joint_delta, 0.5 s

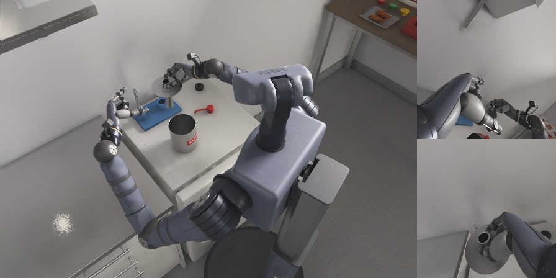R joints 35 43 -26 116 34 -63 93, 618 -184 301, 43 70 -57, 85 -53 0, 16, tips 14 26 124, 15 68 125, 6 45 63, -10 42 56, -22 41 51. L joints 34 15 -8 109 75 -60 48, 551 39 421, -10 -99 -14, -97 13 -20, 72, tips 15 12 123, 16 -105 124, 6 -44 74, -10 -40 67, -21 -39 59. Torso joints 789. Base. Camera -149 509 1220, 39 -48 -79, -80 -60 -3

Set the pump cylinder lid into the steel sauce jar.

R411572525652569522502485t503522493i504479493m500500500r500500500l501500500 L501500500500499500501501t500500500i500500500m500500500r500500500l500500500 B500500500
